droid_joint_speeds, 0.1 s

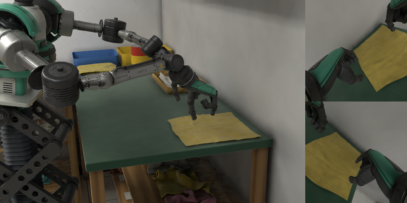R joints 68 46 -59 83 61 -54 14, 650 -208 84, 5 6 -100, 94 33 7, 32, tips 15 14 125, 15 79 125, 6 43 74, -10 40 66, -21 39 60. L joints 85 17 -87 83 38 -74 77, 612 -26 89, 8 -2 -100, -100 -6 -8, 49, tips 14 -14 125, 21 -79 126, 4 -79 125, -13 -79 121, -28 -81 109. Torso joints 222. Base. Camera 497 -1432 533, -1 95 -31, 100 0 -4

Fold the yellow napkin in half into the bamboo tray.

[0.03, -0.13, -0.01, -0.28, 0.05, 0.03, -0.17, 0.67, 0.000, 0.000, 0.000, 0.000, 0.000, 0.000, 0.000, 0.000, 0.000, 0.000, 0.000, 0.000, 0.000, 0.000, 0.000, -0.04, -0.12, 0.01, -0.27, 0.02, 0.13, -0.09, 0.48, 0.000, 0.000, 0.000, 0.000, 0.000, 0.000, 0.000, 0.000, 0.000, 0.000, 0.000, 0.000, 0.000, 0.000, 0.000, 0.000, 0.000, 0.000, 0.00]
